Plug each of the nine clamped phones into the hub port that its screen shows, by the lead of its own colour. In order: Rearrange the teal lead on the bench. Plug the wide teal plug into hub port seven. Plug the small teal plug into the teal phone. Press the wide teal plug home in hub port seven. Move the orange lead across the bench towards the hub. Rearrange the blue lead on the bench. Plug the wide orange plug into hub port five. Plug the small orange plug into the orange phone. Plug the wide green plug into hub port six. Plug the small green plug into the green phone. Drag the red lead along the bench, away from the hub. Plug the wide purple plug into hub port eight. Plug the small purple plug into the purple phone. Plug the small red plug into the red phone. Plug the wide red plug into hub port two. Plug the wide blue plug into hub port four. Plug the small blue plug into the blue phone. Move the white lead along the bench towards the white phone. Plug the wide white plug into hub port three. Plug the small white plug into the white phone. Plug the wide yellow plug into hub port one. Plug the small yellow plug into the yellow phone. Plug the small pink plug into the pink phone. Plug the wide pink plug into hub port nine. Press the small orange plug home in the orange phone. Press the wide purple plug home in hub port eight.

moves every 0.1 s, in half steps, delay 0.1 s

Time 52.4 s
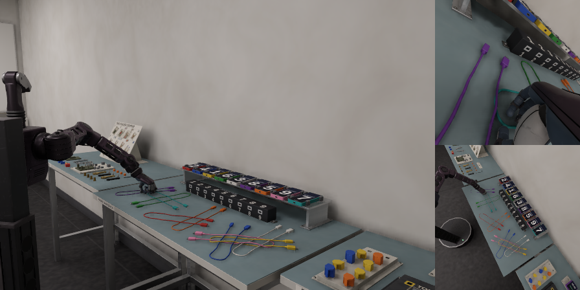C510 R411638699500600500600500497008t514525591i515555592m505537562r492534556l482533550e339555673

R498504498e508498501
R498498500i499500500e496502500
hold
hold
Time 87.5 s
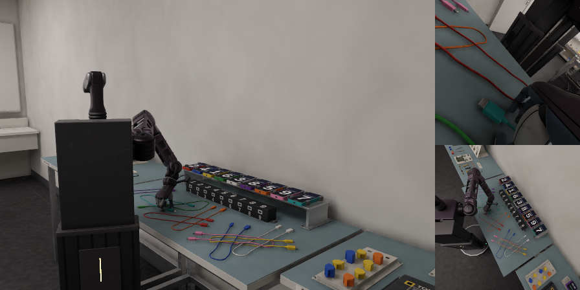C510 R444638639506600497454500411020t514517591i514562591m506536562r492534555l482533548e413541674

R498480500502500502500
R498470498
R499468496503500504500l501500501
R498468498503500506500
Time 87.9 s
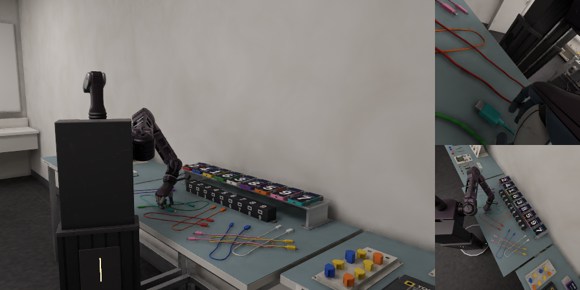C510 R444634639504600498454500411020t514517590i514562591m506536562r492534556l482533549e413536672

R498472498503500506500
R498482498501500504500
hold
hold
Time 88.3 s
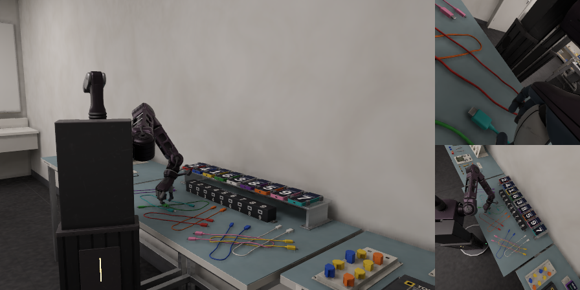C510 R444629639500600500454500411020t514517590i514562591m506536562r492534556l482533550e413532671

hold
Rt500505500i500495500
hold
hold
Ri500496500
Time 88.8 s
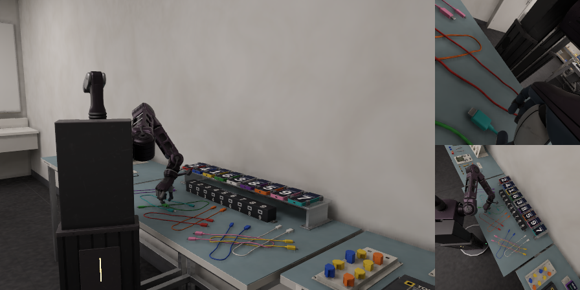C510 R444629639500600500454500411014t514521590i514558591m506536562r492534556l482533550e413532671

Rt500501500
Rt500498500i500500501
Rt501502499i501496499m500500499r500500499
Rt501503500i500499500m499500500r500500499
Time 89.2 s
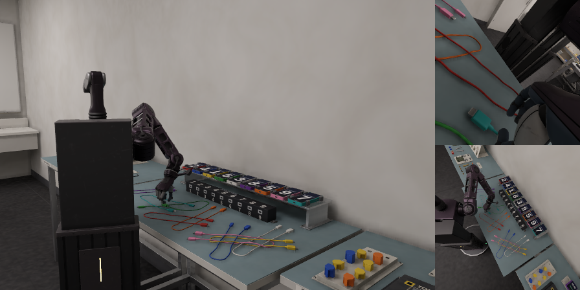C510 R444629639500600500454500411012t514521590i515555592m506536562r492534556l482533550e413532671

Rt501505499i501495498m500500499
Rt500502501i500501501m500500501r500500501
R500506498502502500500t500504499i500496499m500500499r500500499l500500499
R500520496502508500500t500499501i500502501m500500501r500500501l500499500
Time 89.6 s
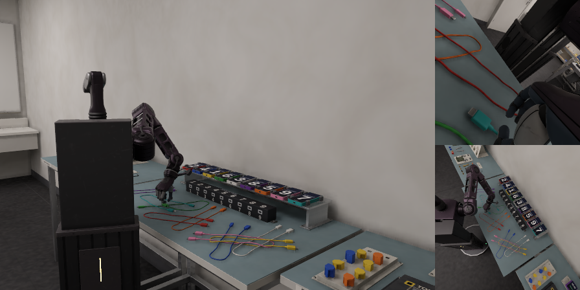C510 R444629639500600500454500411006t515526590i515553591m505536562r492534555l482533550e414533671

R503530494500510500500i500502500e529524512
R502534496r500500501e527526511
R499530496500502500500t500499500
R498522498500502500500
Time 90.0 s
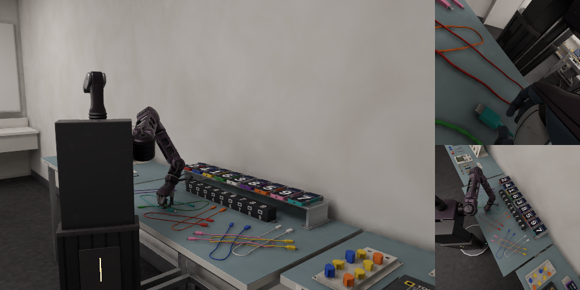C510 R444636638500600500450500414008t515525591i515554591m505536563r492533556l482532550e419538674

R498514498
R498506498
R498502498
hold
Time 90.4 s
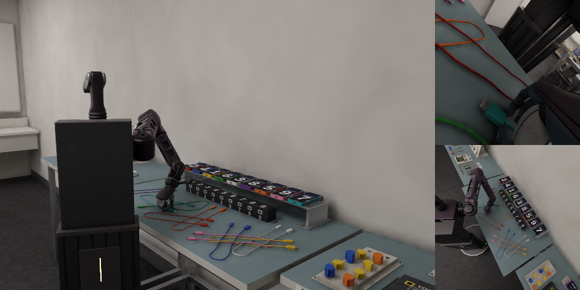C510 R444638638500600500449500414008t515525590i515554591m505536563r492533556l482532550e420540674

hold
Rt500505500i500496500
hold
Ri500496500
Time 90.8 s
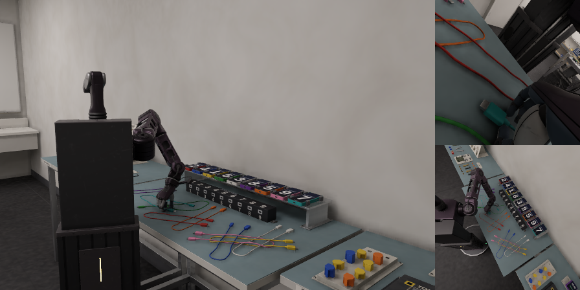C510 R444638638500600500449500414004t515528590i515552591m505536563r492533556l482532550e420540674

Ri500496500
Ri501496500
Rt500502500i501496500
Rt500503500i501495500
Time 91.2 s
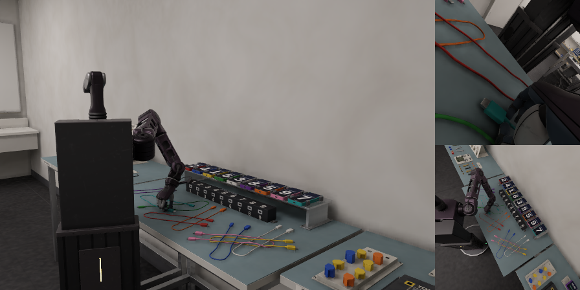C510 R444638638500600500449500414000t515530590i516548591m505536563r492533556l482532550e420540674

Rt500504500
Rt500503498i500497498m500500499r500500499
Rt501509495i501491495m500500498r500500498l500501498
Rt502515491i503486491m500500497r500500497l501500498
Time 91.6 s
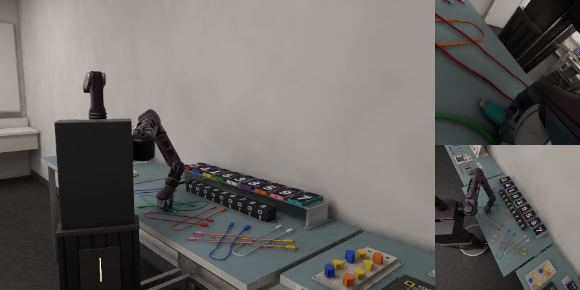C510 R444638638500600500449500414000t515531590i516546591m505536562r492533555l482533549e420540674

Rt502515491i503486491m500500497
Rm500500497r500500497l501500498
R498500498m500500497
R498502498r500500498l500500498
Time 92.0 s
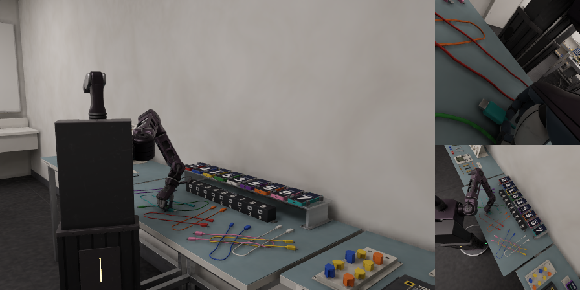C510 R444638638500600500449500414000t515532590i516545591m506536558r492533552l483533547e420540674

Rm500500497r500500498l500500498
R500498500
R500488500m500500497r500500498l500500498
R498476498
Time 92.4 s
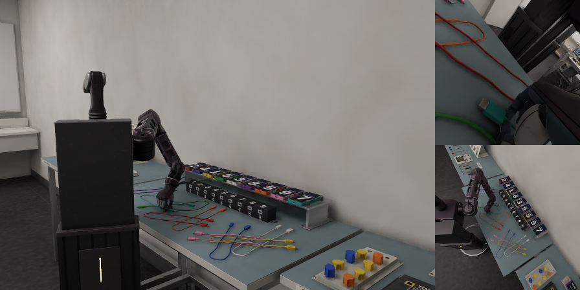C510 R445638638500600500449500414000t515532590i516545591m506536555r492533550l482533545e419539674

R498468498
R498466500m500501499r500501499l500501499
R498468498
R498472498
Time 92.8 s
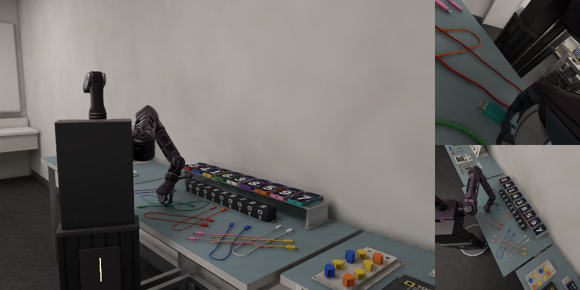C510 R444631638500600500449500414000t515532590i516545591m506537553r492534549l482534543e417534672

hold
Rm500501499r499501499l500501500
hold
hold
R520484488500486500500e508486497
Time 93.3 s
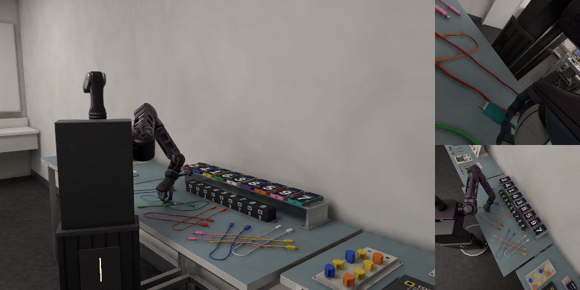C510 R444629638500600500449500414000t515532590i516545591m506538552r491535548l482535543e416533672

R543472477502472498500
R564478468502458498500
R580492459500448496500e532504504
R588498456500444496500
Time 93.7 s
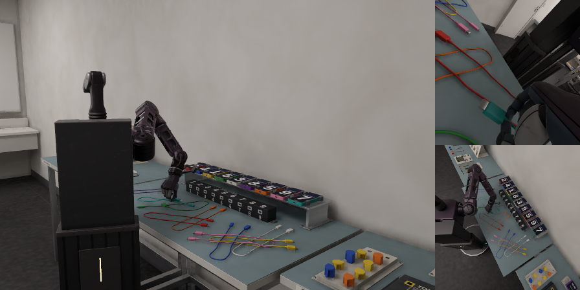C510 R455625633500600501470501404000t515532590i516545591m506538552r491535548l482535543e421530671

R590498457500444496500
R588498456500442496500
R588500456501442494500
R590500459501444494500
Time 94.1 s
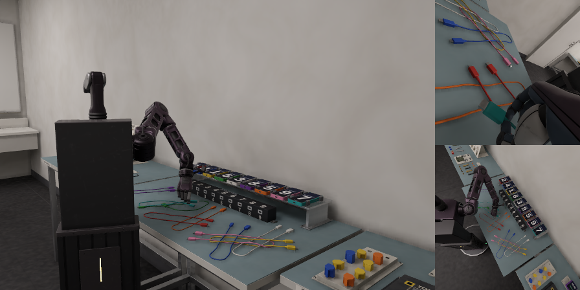C510 R474625624501600502512502401000t515532590i516545591m506538552r491535548l482535543e436530671

R595502461499444494500
R601508478499450494500
R603514499499458494500
R593518515500472496500
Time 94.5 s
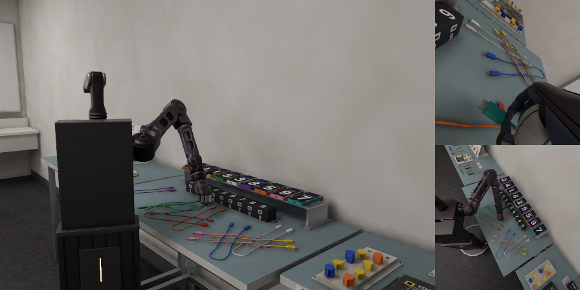C510 R495626619503600503548501412000t515532590i516545591m506538552r491535548l482535543e457529665

R575518527500484496500
R557514529500490498500
R539510525
R524508517500498498500
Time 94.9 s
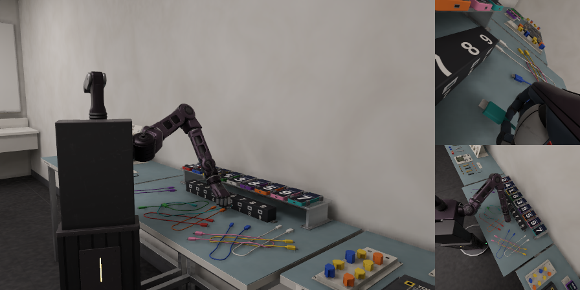C510 R511630624504600503558500418000t515532590i516545591m506538552r491535548l482535543e460534665

R515506512
hold
hold
R498498500
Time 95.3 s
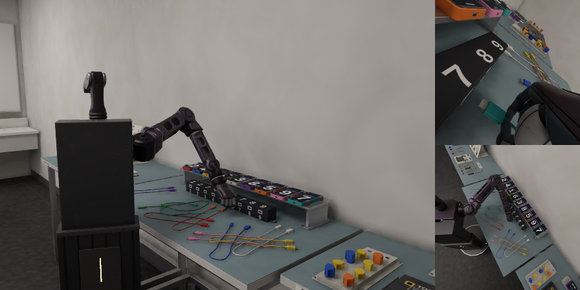C510 R514631626505600503558500419000t515532590i516545591m506538552r491535548l482535543e460536666

hold
hold
hold
hold
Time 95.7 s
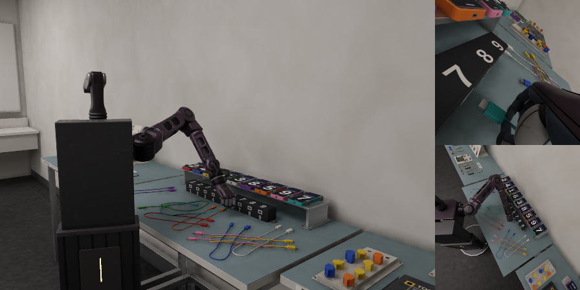C510 R514631626505600503558500419000t515532590i516545591m506538552r491535548l482535543e460536666

hold
R500498500
R502498502500502500500
R503498504
R503500504
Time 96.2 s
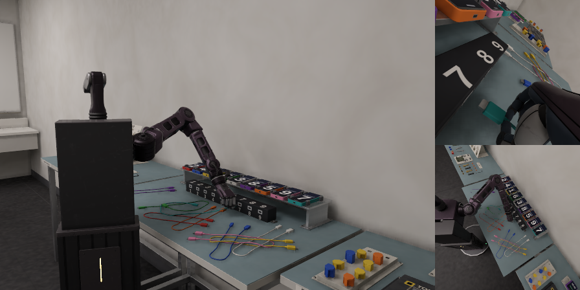C510 R514631627505600503558500418000t515532590i516545591m506538552r491535548l482535543e459537667

R503500504
R504498502
R504498502
R504498502
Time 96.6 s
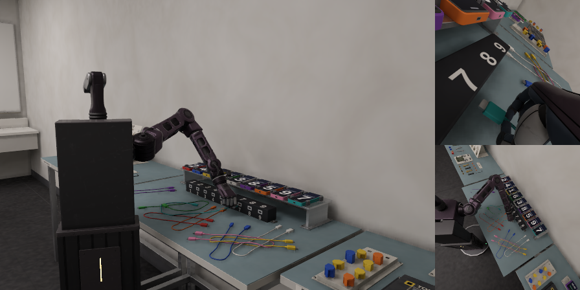C510 R515631628505600503558500418000t515532590i516545591m506538552r491535548l482535543e459538667

R503498504
R503500504
R503500504
R504498502e495512505
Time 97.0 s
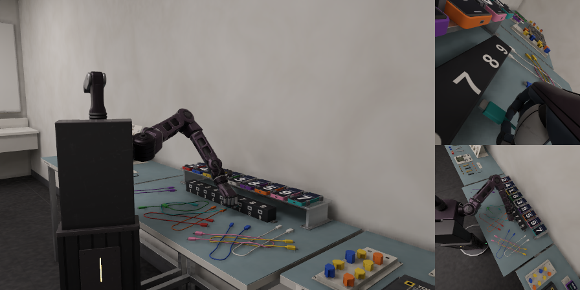C510 R516631629505600503558500418000t515532590i516545591m506538552r491535548l482535543e459539667

R505498505e495512505
R505498505
R505500505
R505502505500500500500
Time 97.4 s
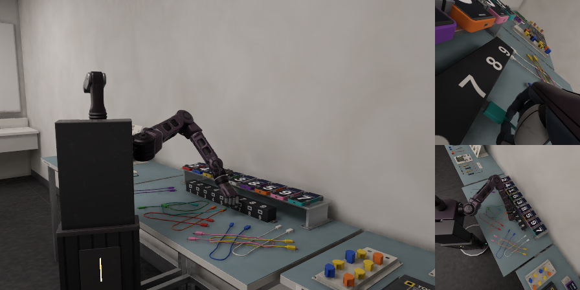C510 R517631630505600503558500418000t514532590i516545591m506538552r491535548l482535543e458540668

R503502504
hold
hold
R503500506
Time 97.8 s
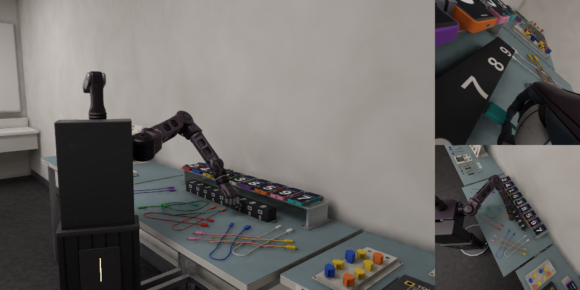C510 R518631630504600503557500418000t513532590i516545591m506538552r491535548l482535543e458541668

R507502509
R507502509
R509500511
hold
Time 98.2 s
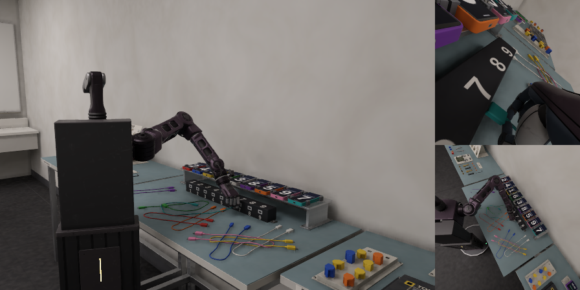C510 R518632631504600503557500418000t513533589i516545591m506538552r491535548l482535543e458542669

hold
hold
R501500504
R500500502
R498498500
